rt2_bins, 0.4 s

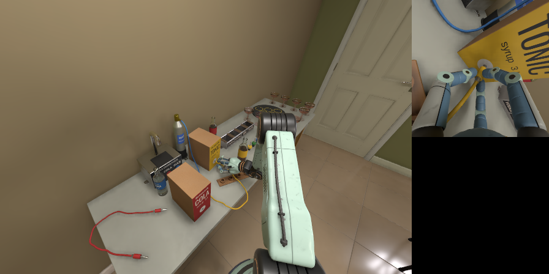R 502 -314 55, 88 21 -43, 41 -79 45, 13, tips 0 -16 145, 11 6 144, -14 8 145. Base. Head -38 38. Camera 38 157 771, 62 -49 -62, -62 -79 0

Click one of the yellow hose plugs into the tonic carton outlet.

0 128 128 127 128 128 128 220 128 126 129 130 130 129 127 129 129 128 128 128 128 128
